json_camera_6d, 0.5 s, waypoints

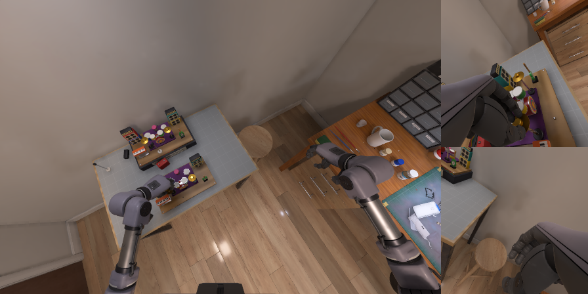R 392 56 705, 0 37 93, -37 -86 34, 30, tips 15 24 124, 22 69 125, 5 69 125, -11 40 66, -27 38 59. L -239 196 761, 0 36 93, -65 71 -27, 13, tips 14 -30 125, 21 -59 126, 5 -58 125, -12 -42 56, -28 -40 52. Base. Head 0 69. Camera 1707, 0 -36 -93
{"right": {"position": [0.392, 0.056, 0.705], "rotation": [-0.929, 0.343, -0.139, -0.370, -0.865, 0.339], "gripper": 0.030, "thumb": [0.015, 0.024, 0.124], "index": [0.022, 0.069, 0.125], "middle": [0.005, 0.069, 0.125], "ring": [-0.011, 0.040, 0.066], "little": [-0.027, 0.038, 0.059]}, "left": {"position": [-0.239, 0.196, 0.761], "rotation": [0.761, 0.605, -0.234, -0.649, 0.710, -0.274], "gripper": 0.013, "thumb": [0.014, -0.030, 0.125], "index": [0.021, -0.059, 0.126], "middle": [0.005, -0.058, 0.125], "ring": [-0.012, -0.042, 0.056], "little": [-0.028, -0.040, 0.052]}, "base": [0.000, 0.000, 0.000], "head": [0.002, 1.200]}

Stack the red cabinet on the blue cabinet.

{"right": {"position": [0.392, 0.056, 0.704], "rotation": [-0.929, 0.343, -0.139, -0.370, -0.865, 0.339], "gripper": 0.030, "thumb": [0.015, 0.024, 0.124], "index": [0.022, 0.069, 0.125], "middle": [0.005, 0.068, 0.126], "ring": [-0.011, 0.040, 0.066], "little": [-0.027, 0.037, 0.059]}, "left": {"position": [-0.247, 0.191, 0.753], "rotation": [0.826, 0.525, -0.204, -0.563, 0.770, -0.298], "gripper": 0.033, "thumb": [0.015, -0.021, 0.125], "index": [0.023, -0.071, 0.126], "middle": [0.005, -0.071, 0.125], "ring": [-0.012, -0.040, 0.065], "little": [-0.027, -0.037, 0.059]}, "base": [0.000, 0.000, 0.000], "head": [0.002, 1.200]}
